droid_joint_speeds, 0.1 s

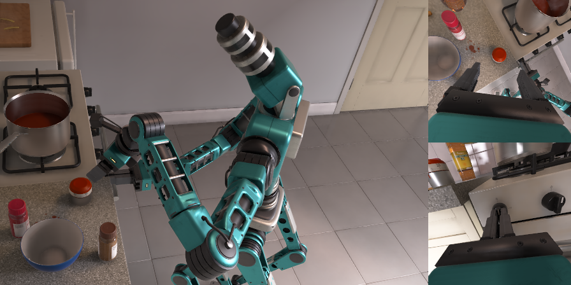R joints 22 6 -66 91 -60 -33 -97, 469 144 834, 84 55 0, 55 -84 -3, 9. L joints -11 94 44 124 -81 84 34, 394 339 1092, 53 -15 -83, -11 -99 10, 82. Torso joints 139. Camera 17 1126 1910, 12 -76 -63, -95 -28 15

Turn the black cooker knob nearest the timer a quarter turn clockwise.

[-0.34, -0.17, 0.41, 0.01, 0.00, 0.34, 1.13, 1.00, -0.26, 0.53, -0.13, -0.30, 0.25, -0.21, 0.14, 0.13, 0.000]
